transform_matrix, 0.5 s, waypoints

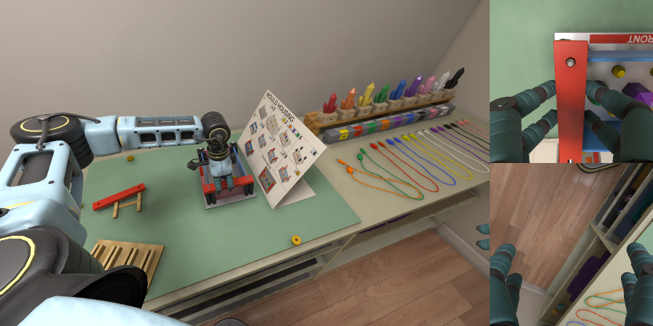R 431 -339 274, 0 0 -100, 24 97 0, 112, tips 19 -66 131, 19 66 131, -19 66 131, -19 -66 131. L 450 281 100, -1 -2 -100, 73 68 -2, 22, tips 19 18 130, 19 -20 131, -19 -20 131, -19 19 130. Base. Head 27 45. Camera 126 37 603, 63 32 -71, 45 -89 0
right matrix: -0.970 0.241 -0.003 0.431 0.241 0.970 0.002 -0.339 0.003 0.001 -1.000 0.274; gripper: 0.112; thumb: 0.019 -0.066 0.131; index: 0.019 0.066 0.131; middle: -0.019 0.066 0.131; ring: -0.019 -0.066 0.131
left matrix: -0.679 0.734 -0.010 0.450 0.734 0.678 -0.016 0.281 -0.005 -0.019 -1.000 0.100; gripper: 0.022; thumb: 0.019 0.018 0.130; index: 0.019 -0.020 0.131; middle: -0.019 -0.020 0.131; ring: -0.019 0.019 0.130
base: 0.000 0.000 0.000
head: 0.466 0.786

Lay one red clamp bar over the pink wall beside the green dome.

right matrix: -0.970 0.241 -0.004 0.431 0.241 0.970 0.002 -0.340 0.004 0.001 -1.000 0.274
left matrix: -0.679 0.734 -0.009 0.450 0.734 0.679 -0.017 0.281 -0.007 -0.018 -1.000 0.098; gripper: 0.027; thumb: 0.019 0.022 0.130; index: 0.019 -0.023 0.131; middle: -0.019 -0.023 0.131; ring: -0.019 0.022 0.131
